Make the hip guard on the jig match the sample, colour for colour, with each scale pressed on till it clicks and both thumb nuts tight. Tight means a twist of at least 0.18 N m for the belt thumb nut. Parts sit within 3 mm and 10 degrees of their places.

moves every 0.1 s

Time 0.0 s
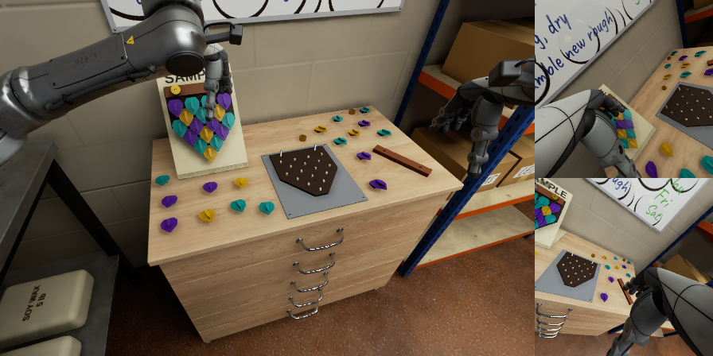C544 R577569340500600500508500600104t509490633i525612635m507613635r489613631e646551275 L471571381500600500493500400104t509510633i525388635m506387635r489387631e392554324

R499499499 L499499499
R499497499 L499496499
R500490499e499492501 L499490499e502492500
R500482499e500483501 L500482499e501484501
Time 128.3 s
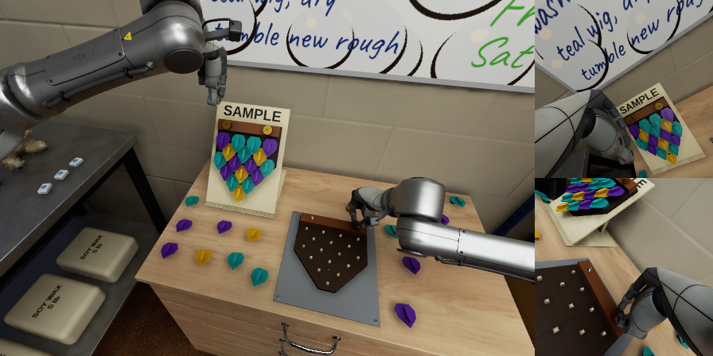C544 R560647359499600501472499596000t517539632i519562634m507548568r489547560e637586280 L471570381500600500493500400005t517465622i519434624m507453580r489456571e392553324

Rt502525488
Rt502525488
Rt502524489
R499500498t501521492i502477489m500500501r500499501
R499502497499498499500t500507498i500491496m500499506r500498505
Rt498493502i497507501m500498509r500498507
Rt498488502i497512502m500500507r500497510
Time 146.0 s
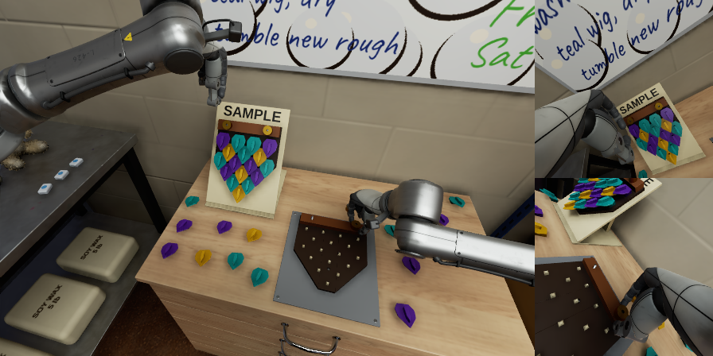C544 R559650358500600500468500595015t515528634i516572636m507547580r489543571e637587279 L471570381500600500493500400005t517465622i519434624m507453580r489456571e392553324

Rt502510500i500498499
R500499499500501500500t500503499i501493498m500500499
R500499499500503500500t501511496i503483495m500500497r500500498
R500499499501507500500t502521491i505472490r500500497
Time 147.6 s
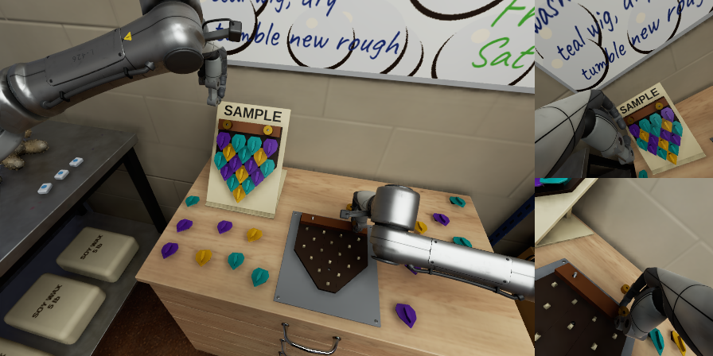C544 R559650358500600500512500599007t516535633i518568635m507548568r489546560e630597282 L471570381500600500493500400005t517465622i519434624m507453580r489456571e393553323

Rt504530487
Rt504530487
R500499499500500500500t504530487
Rt504530487
Rt504530487
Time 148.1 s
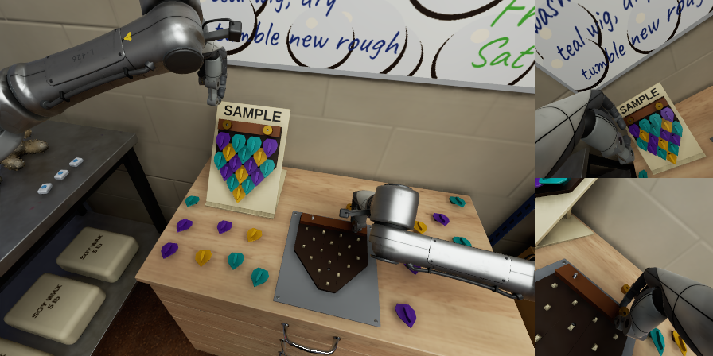C544 R558650358500600500512500599007t516535633i517568635m507548568r489547560e630598282 L471570381500600500493500400005t517465622i519434624m507453580r489456571e392553324

Rt504530487
R500499499500500500500t504530487
Rt504530487
Rt504530487
Rt504530487
Rt504529488i505468485
R502499498500499499500t502514496i502484495
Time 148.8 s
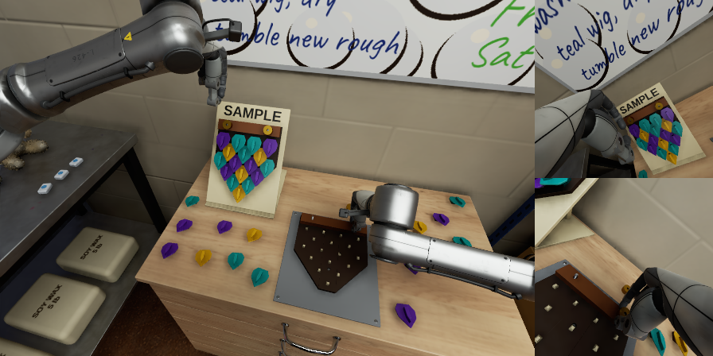C544 R558650358499600500511500599005t516536633i519565635m507548568r489547560e630598282 L471570381500600500493500400005t517465622i519434624m507453580r489456571e393553324

R504499497500497499500t500499500i500501500
R506499498
Ri499502500
Rt500499500
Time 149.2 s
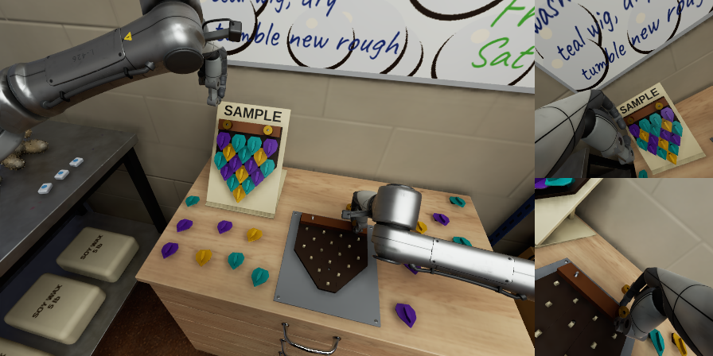C544 R559650358500600500509500600010t516533633i518571636m507548568r489547560e630597282 L471570381500600500493500400005t517465622i519434624m507453580r489456571e393553324

Rt500499500i499500500
Rt500496499i500502499
Rt499496499i500502499
Ri500502499
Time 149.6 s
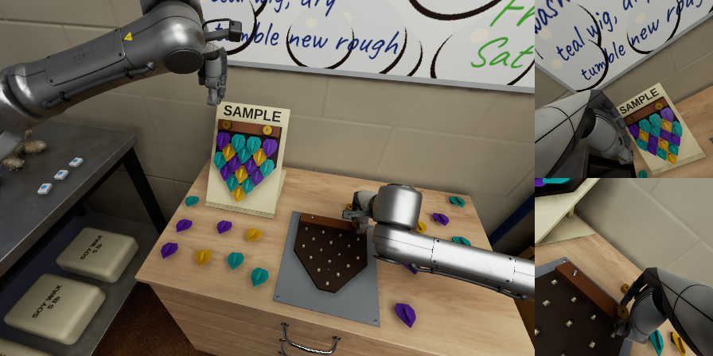C544 R559650358500600500509500600015t515529632i517573635m507548568r489547560e630597282 L471570381500600500493500400005t517465622i519434624m507453580r489456571e392553324

Rt500499500i500501500
R500499499t500500501m500499505r500498504
Rt500499502m500499506r500499505
Rt499497501i499503500m500500506r500499506
R500498499t499494501i499505501m499500507r500499506
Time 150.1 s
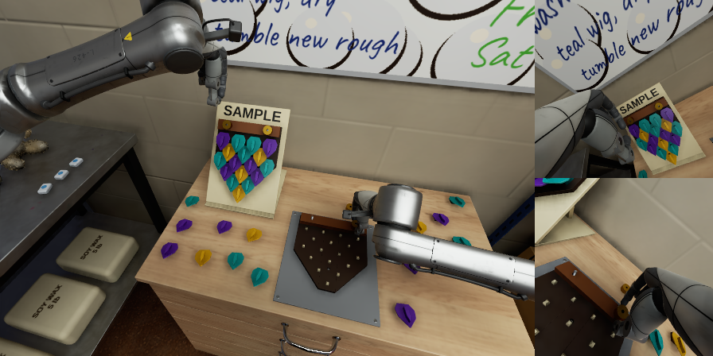C544 R559650358500600500509500600017t515527634i517574635m507547573r489546565e630597282 L471570381500600500493500400005t517465622i519434624m507453580r489456571e392553324

R500496499i499505500m499500506r500499505
R499492499m500500502r500498504
R499487499m500500502r500499503
R500484502500493500500m500500502
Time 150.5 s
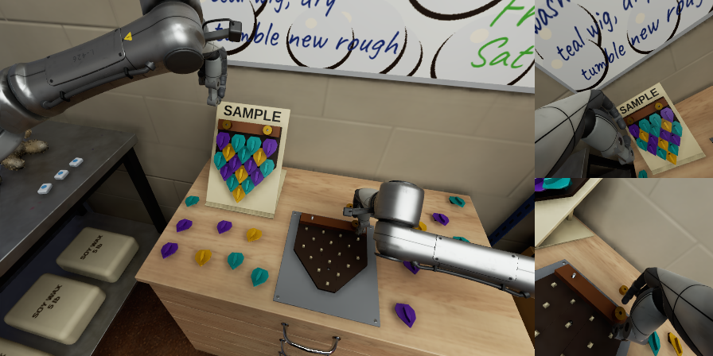C544 R559647358500600500509500600024t514523634i516579635m507547578r489544571e631595282 L471570381500600500493500400005t517465622i519434624m507453580r489456571e392553324

R501483506500483500500
R502488509500475500500
R502494512500470500500
R502498513500469501500e508472505
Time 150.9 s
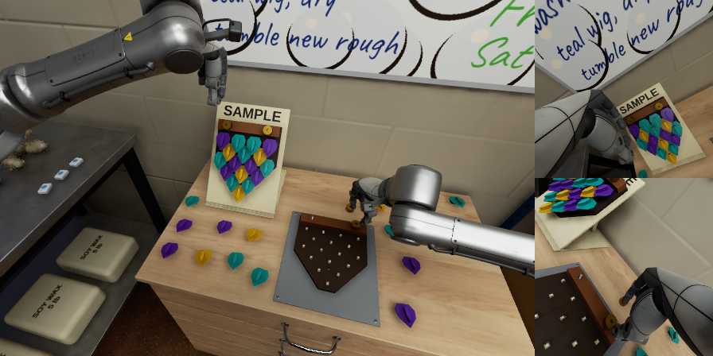C544 R560642362501600500475501597025t514522634i516579635m507547580r489544571e635586282 L471570381500600500493500400005t517465622i519434624m507453580r489456571e392553324

R502499513500469501500
R502498512500468501500
R502498512500468501500
R503498513500469501500
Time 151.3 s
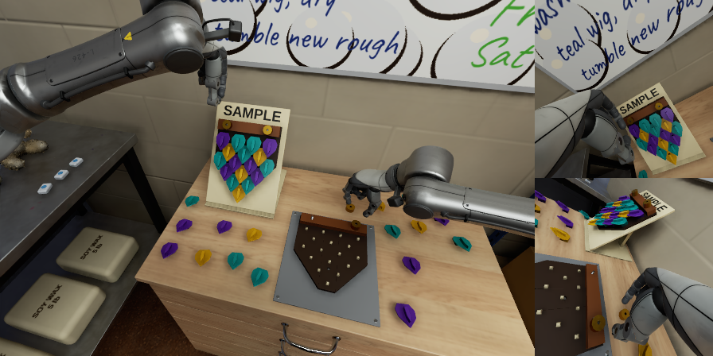C544 R560642368501600500433501574025t514522634i516579635m507547580r489544571e636572287 L471570381500600500493500400005t517465622i519434624m507453580r489456571e392553324

R503498514500469501500
R502498514500468500500
R501497513500468500500
R500498512500469501500
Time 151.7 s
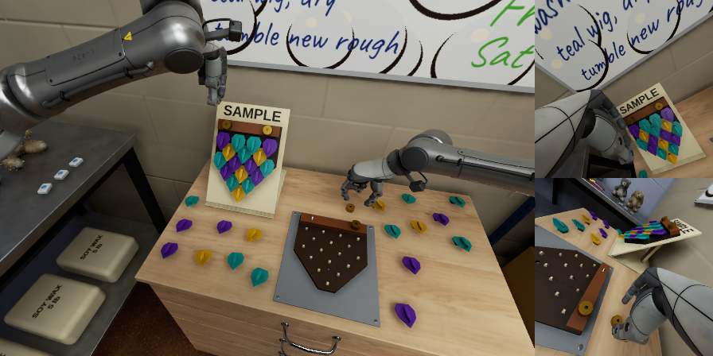C544 R562642374501600500406501534025t514522634i516579635m507547580r489544571e630566297 L471570381500600500493500400005t517465622i519434624m507453580r489456571e392553324

R500500511500471501500
R499506508499476500500
R499514505499483500500
R500516503500490500500
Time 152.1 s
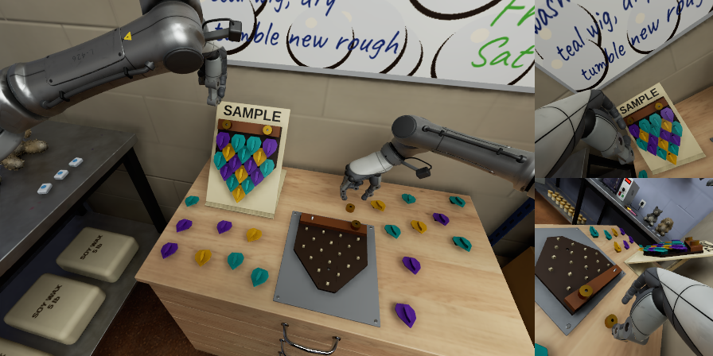C544 R562645378500600500400500498025t514522634i516579635m507547580r489544571e620572305 L471570381500600500493500400005t517465622i519434624m507453580r489456571e392553323

R500513501
R500507499
R500502498500500499500
hold
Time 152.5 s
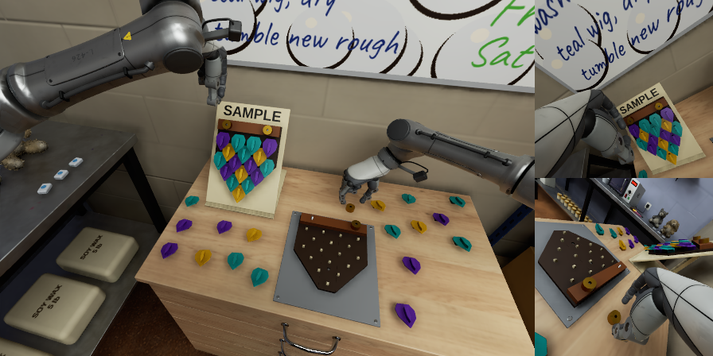C544 R562649379500600500400500495025t514522634i516579635m507547580r489544571e618575306 L471570381500600500493500400005t517465622i519434624m507453580r489456571e392553323

hold
hold
hold
hold
R500506500t500502500i500499500
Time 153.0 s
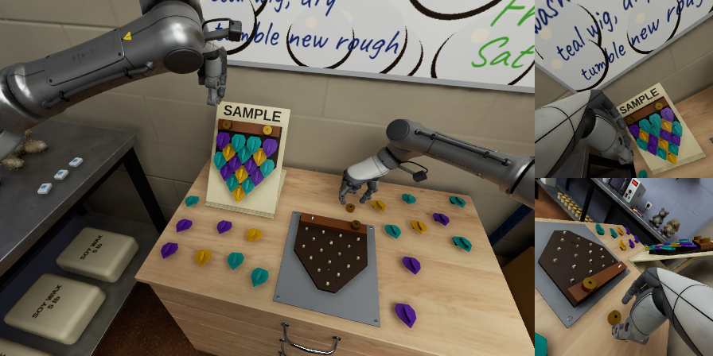C544 R562649379500600500400500495025t514522634i516579635m507547580r489544571e618575306 L471570381500600500493500400005t517465622i519434624m507453580r489456571e392553324

R501513500t500503500
R501514500500501500500t501509498i501492499m500500499r500500498
R501512500t500501500i500498500m500500501r500499500
R500508499t500505499i500496499m500500499r500500499
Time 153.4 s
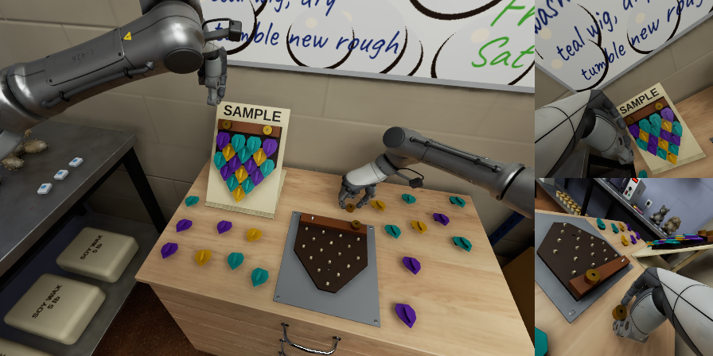C544 R562656379500600500400500496017t515527634i517575635m507547580r489543571e616578306 L471570381500600500493500400005t517465622i519434624m507453580r489456571e392553323

R499504499t499496501i499502501m500500501r500500501
R499501499
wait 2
Ri500502500
Rt501503500i500499500
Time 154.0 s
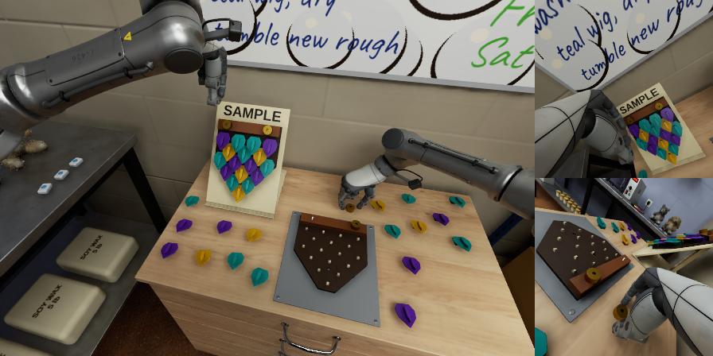C544 R562656380500600500400500496020t514525634i516575635m507547580r489544571e616579306 L471570381500600500493500400005t517465622i519434624m507453580r489456571e392553324

R500499498t501506500i500496500
R500498498
R500498499t501505500i500495500
R500498499t501504500i500495500
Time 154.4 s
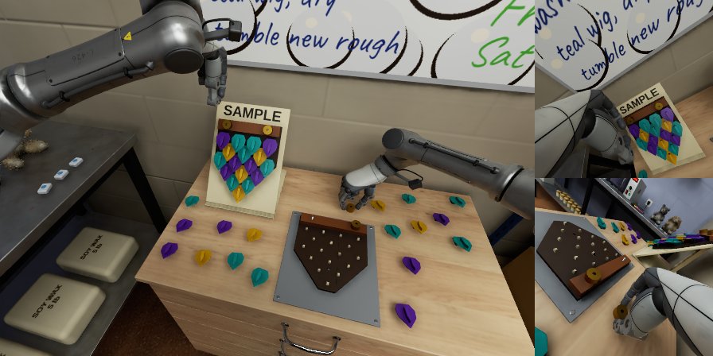C544 R562656380500600500400500496012t515531634i517572635m507547580r489544571e616579306 L471570381500600500493500400005t517465622i519434624m507453580r489456571e392553323

Rt500500499i500499500
Rt501507498i501492498m500500499r500500499
R500498499t501515495i502485495m500500496r500500497
R500496499t502519494i503481493
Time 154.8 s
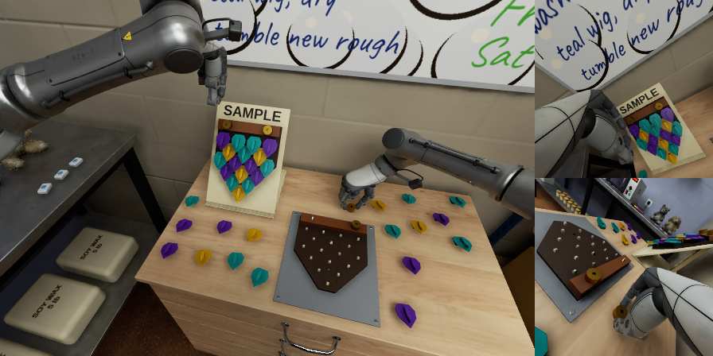C544 R562656380500600500400500496010t516532634i517569635m507547579r489544570e616579306 L471570381500600500493500400005t517465622i519434624m507453580r489456571e392553323

R499491499t501518494i502483494m500500496r500500497
R499485498t501518495m500500497r500500497e500492503
R498475498500498500500t501518495m500500497r500500497e501485504
R495466497500494500500t501519495i503483495m500500497r500500497
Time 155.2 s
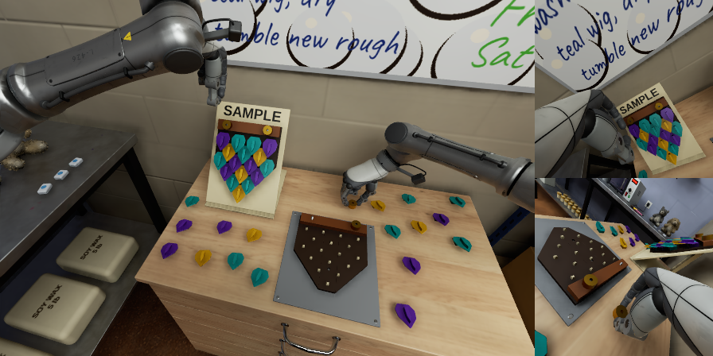C544 R562650379500600500400500495009t516533634i516568635m507547574r489544566e618574306 L471570381500600500493500400005t517465622i519434624m507453580r489456571e392553323

R486471493500485500500t501519495m500500497r500501497
R477482489500476500500t501519494m500500497r500501497
R472492488499472500500t501518494m500500497r500501497
R471496488499471500500t501517494m500500497
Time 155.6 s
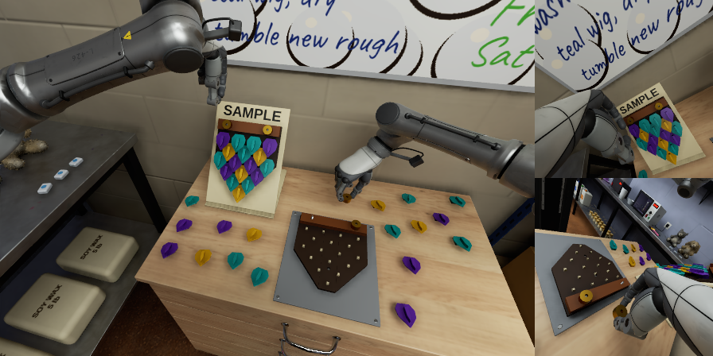C544 R553641376500600501407500464008t516534634i517569635m507547571r489545563e612572311 L471570381500600500493500400005t517465622i519434624m507453580r489456571e392553324

R472498487499470500500t501517494m500501498r500501498e465501521
R473498487500470500500t501517495m500501498e465499520
R472498487500471500500t501517495m500501499r500501499e464500519
R472499486499471500500t501517495m500501499r500501499
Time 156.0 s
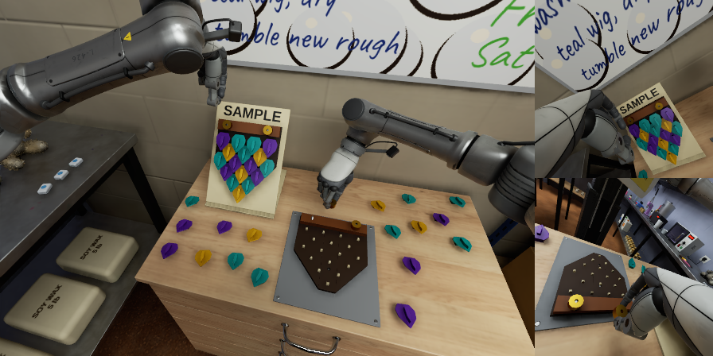C544 R542641370499600501432500427009t516533634i517569635m507548568r489546561e599571318 L471570381500600500493500400005t517465622i519434624m507453580r489456571e392553323

R474499488499473499500t501518495
R477500489500476499500t501518494
R482505491500481500500t501518494
R488509493500486500500t501518494
